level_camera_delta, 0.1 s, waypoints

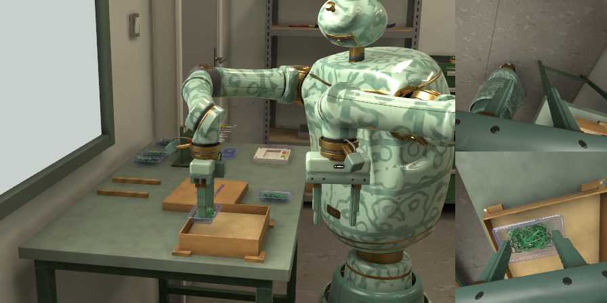R -48 481 1304, 0 100 0, 18 0 98, 64. L 200 405 1043, 0 100 1, -100 0 8, 54. Base. Camera 1367, 0 26 97, 100 0 0

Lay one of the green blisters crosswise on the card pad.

R490525485500500500503 L500500500500500500500 B500500500
